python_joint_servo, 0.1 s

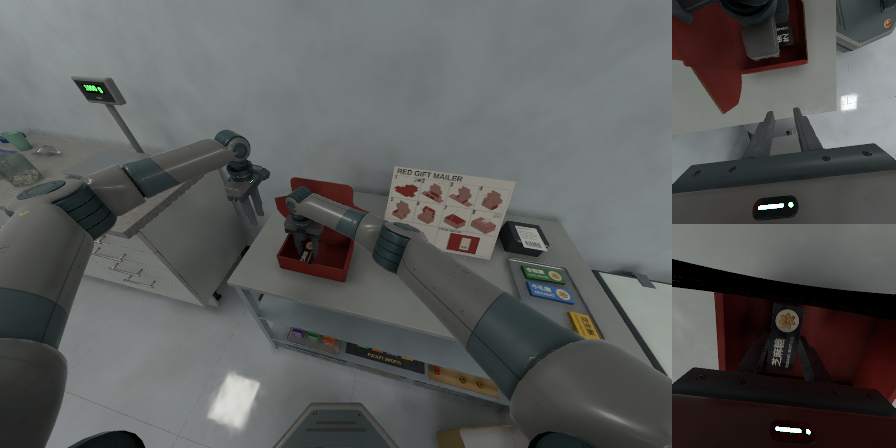R joints 64 -9 -75 46 58 -85 68, 675 112 20, 0 0 -100, -25 -97 0, 52. L joints 81 38 -83 80 82 -89 -63, 702 277 182, 0 0 -100, -97 25 0, 36. Torso joints 791. Base. Head 0 45. Camera 138 3 718, 70 0 -71, 0 -100 0
right.servo_j([1.109, -0.162, -1.307, 0.804, 1.007, -1.482, 1.181])
right.gripper.move(0.052)
left.servo_j([1.406, 0.659, -1.455, 1.396, 1.438, -1.560, -1.098])
left.gripper.move(0.036)
torso.move(0.791)
base.move(0.000, 0.000, 0.000)
head.move(0.002, 0.786)

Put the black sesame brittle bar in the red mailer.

right.servo_j([1.109, -0.165, -1.307, 0.795, 1.007, -1.480, 1.178])
right.gripper.move(0.063)
left.servo_j([1.406, 0.658, -1.455, 1.395, 1.438, -1.560, -1.099])
head.move(0.004, 0.786)
